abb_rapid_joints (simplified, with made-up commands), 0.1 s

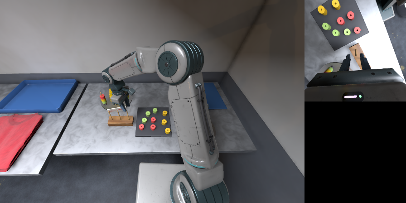R joints -19 34 32 96 -23 64 -11, 444 323 163, -5 -14 -99, -94 34 0, 30. Torso joints 506. Base. Camera 2 153 715, 66 3 -75, 4 -100 0
MoveAbsJ [-18.9,34.3,31.9,96.1,-23.1,63.8,-10.9], v10, fine, tool0;
g_MoveTo 30.2;
Set_torso [505.7];
Set_base [0.0,0.0,0.0];

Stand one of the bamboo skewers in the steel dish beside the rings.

MoveAbsJ [-18.9,34.5,31.8,96.3,-23.2,63.3,-10.9], v30, fine, tool0;
